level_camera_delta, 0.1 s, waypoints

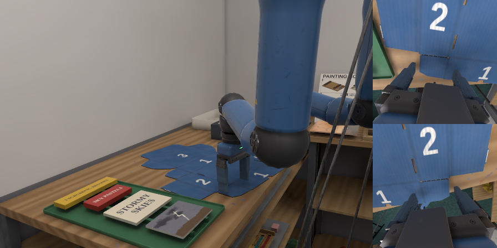R 334 363 1093, -3 100 -3, 62 4 78, 94. L 128 364 859, 2 100 2, 70 -3 72, 94. Base. Camera 394, -1 21 98, 100 3 0

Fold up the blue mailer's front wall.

R498519498 L502519501 B500500500
